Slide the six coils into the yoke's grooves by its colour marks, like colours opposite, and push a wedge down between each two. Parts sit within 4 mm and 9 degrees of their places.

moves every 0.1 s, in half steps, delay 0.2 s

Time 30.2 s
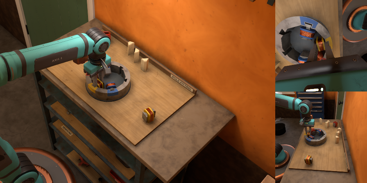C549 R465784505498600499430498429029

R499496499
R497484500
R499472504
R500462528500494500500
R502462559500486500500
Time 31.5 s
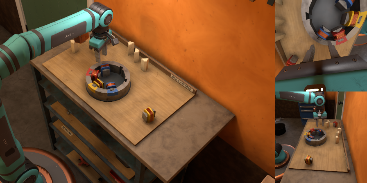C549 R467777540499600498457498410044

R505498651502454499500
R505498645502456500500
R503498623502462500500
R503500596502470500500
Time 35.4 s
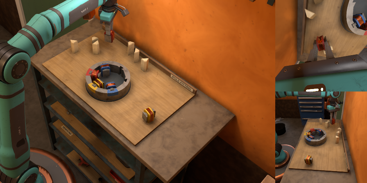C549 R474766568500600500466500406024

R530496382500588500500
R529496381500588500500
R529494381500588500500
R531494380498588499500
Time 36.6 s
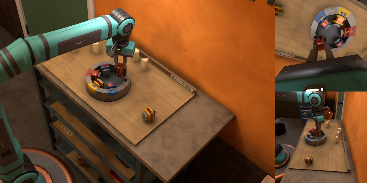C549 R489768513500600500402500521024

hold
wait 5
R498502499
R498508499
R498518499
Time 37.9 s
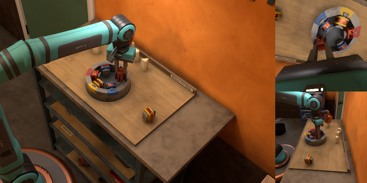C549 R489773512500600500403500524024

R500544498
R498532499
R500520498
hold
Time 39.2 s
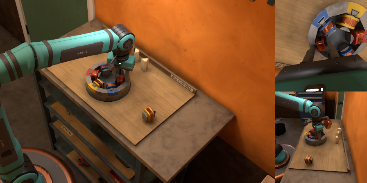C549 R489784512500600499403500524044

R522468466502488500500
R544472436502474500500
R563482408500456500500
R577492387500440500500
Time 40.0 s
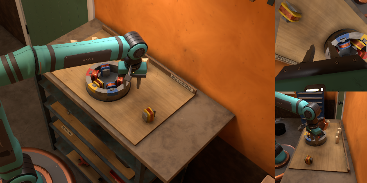C549 R503778493500600501400500491044

R562500408498448499500
R543498433498462499500
R525498459498476499500
R512498479
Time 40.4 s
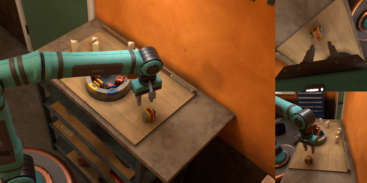C549 R516779474500600500411500455044

hold
hold
R498498499500500500500
hold
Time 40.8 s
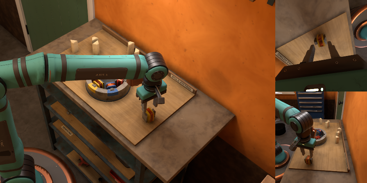C549 R519779468500600500416500446044

hold
R499510502
R499522502
R499530502
R500526500
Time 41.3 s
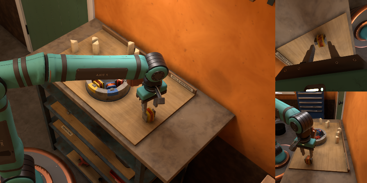C549 R520779468500600500416500446044

R498518499
R498510499
hold
R497500501500500500460
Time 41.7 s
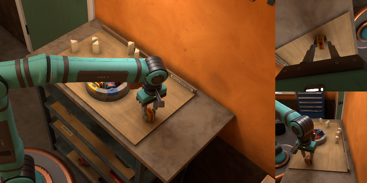C549 R520784468500600500416500446044

R497500501500500500460
R497498501500500500466
hold
R498496499
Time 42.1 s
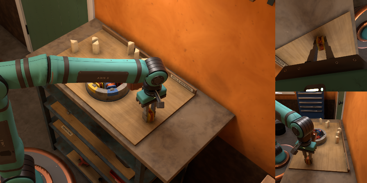C549 R520785468500600500416500446024

R497484501
R493468507500498500500
R477432535500496500500
R456404567500494500500
R436396604501490498500
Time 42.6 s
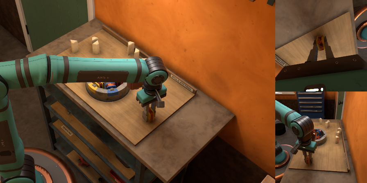C549 R520783469500600500416500446024

R421416628500488500500
R413448642500486500500
R410474648500486500500
R408490649502486501500
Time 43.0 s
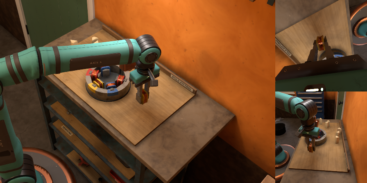C549 R511768483500600500419500441024

R411496646502486501500
R418498632502486501500
R429498613502486501500
R448506582503488500500
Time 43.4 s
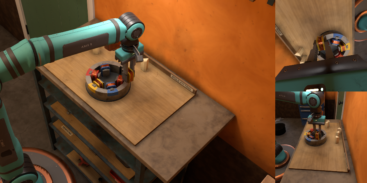C549 R496765509500600499424500435024

R467514554503490500500
R484522526
R493522510500496500500
hold
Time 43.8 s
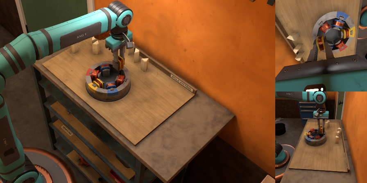C549 R486766525500600500429500430024

R499504499
hold
hold
hold
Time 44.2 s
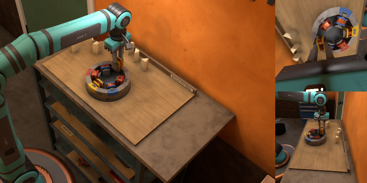C549 R485770526500600500430500428024

R499500499
R500506497
R500516497
R500524497
R499536499
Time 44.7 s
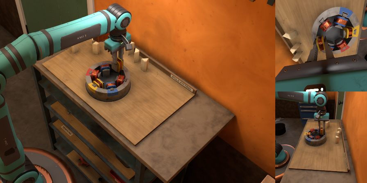C549 R485771526500600500430500428024

R499544499
R499546499
R499544499
R499530499
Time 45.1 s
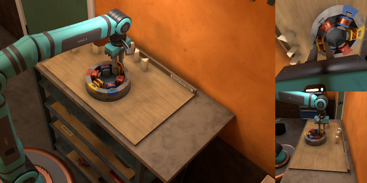C549 R485778526500600500430500428024

R497520497
hold
hold
R499498499
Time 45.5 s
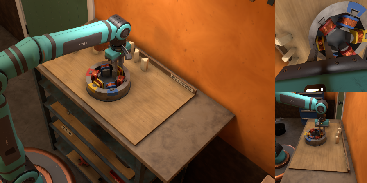C549 R485784526500600500430500428024

hold
hold
R499500499500500500520
hold
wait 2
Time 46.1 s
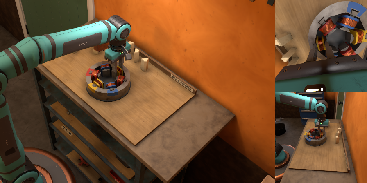C549 R485784526500600500430500428038

R500490500
R500476500
R513462516
R532454544500496500500
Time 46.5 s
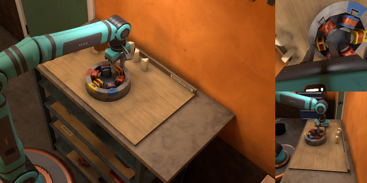C549 R485783526500600500430500428044

R557460581500492500506
R577476609500488500500
R581490616500488500500
R575496604500490500500
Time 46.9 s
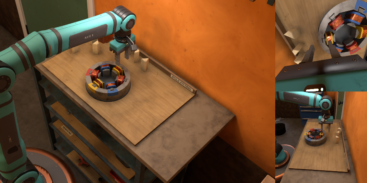C549 R492777535500600500432500426050

R555496579500492500500
R534496550502494499500
R516498523
hold
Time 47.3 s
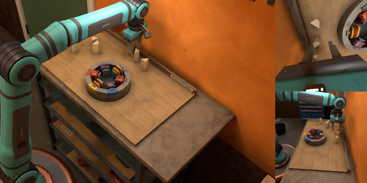C549 R504776552500600499437499423050

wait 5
R500496497
hold
hold
hold
R499512498
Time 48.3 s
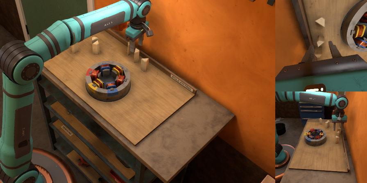C549 R505776554500600500437500422050

R500524497
R500532497
R500530497
R499520498
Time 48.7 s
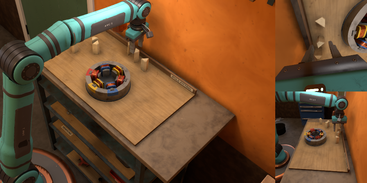C549 R505779554500600500437500422050

R499512498
hold
R499500498500500500460
R499498498500500500460
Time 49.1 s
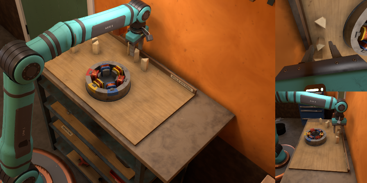C549 R506783554500600500437500422050

R499498498500500500460
R499498496500500500470
R499496496
R498484497
R492466493500498500500
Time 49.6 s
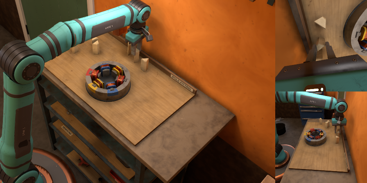C549 R506783554500600500437500422030

R469432471500492500500
R442404444500486500500
R410396413500478500500
R389410393500472500500
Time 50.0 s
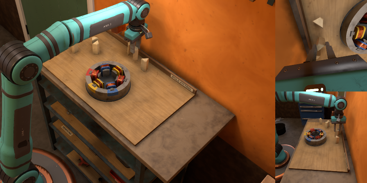C549 R503776552500600500440500420030

R379444384500468500500
R377472381501468502500
R378492380499468503500
R381498385498470501500
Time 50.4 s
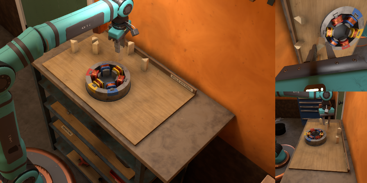C549 R484763534501600500454501411030

R394502398498472501500
R413506418500478500500
R441512444501484502500
R465516467
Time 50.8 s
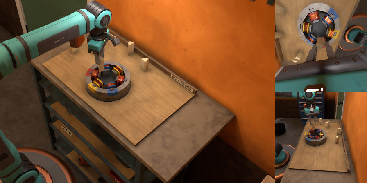C549 R465762516501600500470500405030

R486514485498496501500
hold
R498500499
hold
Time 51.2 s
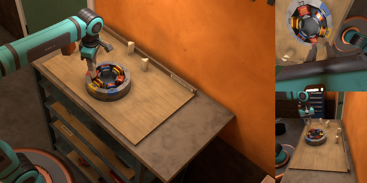C549 R459765510500600500475500403030

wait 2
R500502500502500501500
R500506500504500501500
R500516500
R498526500
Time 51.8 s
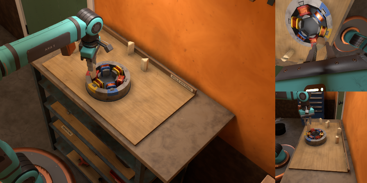C549 R459765510500600500475500403030

R498544499
R498556499
R500562498
R500558498
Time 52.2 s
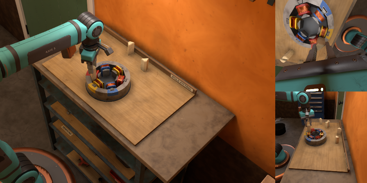C549 R459770510500600501475501403030

R498546499
R498530499
hold
R500510500
